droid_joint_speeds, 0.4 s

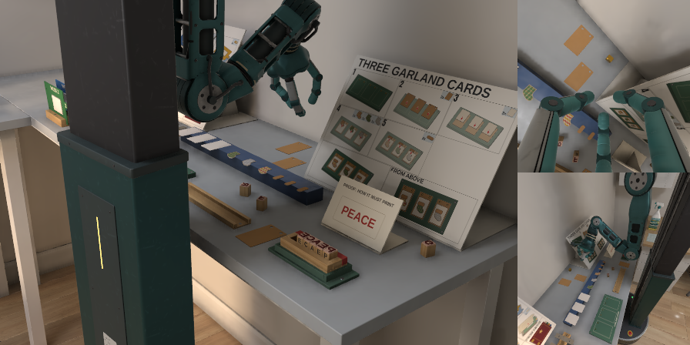R joints 10 -11 138 44 -111 86, 365 33 1017, 41 -1 -91, 13 -99 7, 34, tips 0 -26 152, 22 13 153, -22 13 153. Torso joints 811. Base. Camera -638 -869 1406, 64 66 -38, 72 -69 0

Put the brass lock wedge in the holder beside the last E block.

[-0.58, 0.16, -0.47, -0.82, 0.06, -1.36, 0.76, 0.000, 0.000, 0.000, 0.000, 0.000, 0.000, 0.000, 0.000, 0.000, 0.000, 0.000, 0.000, 0.000]
